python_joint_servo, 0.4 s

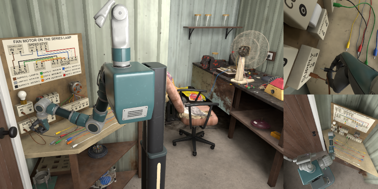R joints 13 16 25 93 1 -92 137, 511 -469 857, 75 -4 -66, -62 -40 -68, 2, tips 18 34 107, 19 56 108, 7 45 63, -10 43 56, -22 42 51. Torso joints 770. Base. Camera 248 788 1520, -31 -88 -35, -94 34 0
arm.servo_j([0.222, 0.286, 0.444, 1.615, 0.016, -1.604, 2.393])
arm.gripper.move(0.002)
arm.move_thumb(0.018, 0.034, 0.107)
arm.move_index(0.019, 0.056, 0.108)
arm.move_middle(0.007, 0.045, 0.063)
arm.move_ring(-0.010, 0.043, 0.056)
arm.move_little(-0.022, 0.042, 0.051)
torso.move(0.770)
base.move(0.000, 0.000, 0.000)

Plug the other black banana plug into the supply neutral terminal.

arm.servo_j([0.273, 0.317, 0.455, 1.527, 0.030, -1.585, 2.368])
arm.gripper.move(0.000)
arm.move_thumb(0.018, 0.040, 0.104)
arm.move_index(0.020, 0.049, 0.105)
arm.move_middle(0.007, 0.045, 0.062)
arm.move_ring(-0.010, 0.044, 0.056)
arm.move_little(-0.021, 0.042, 0.051)
